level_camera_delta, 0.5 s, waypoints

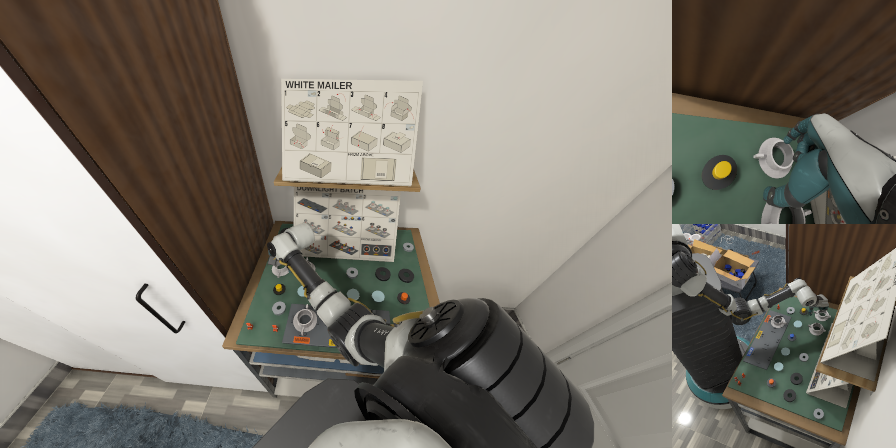R -203 678 522, 0 100 -1, -82 1 58, 46, tips 15 5 124, 15 88 126, 6 43 74, -10 40 66, -22 39 59. Base. Head -43 42. Camera 754, 0 67 74, 100 0 0

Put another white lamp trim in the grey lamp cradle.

R482500533501507500501t500499500i500500500m500500499r500500500l501500499 B500500500
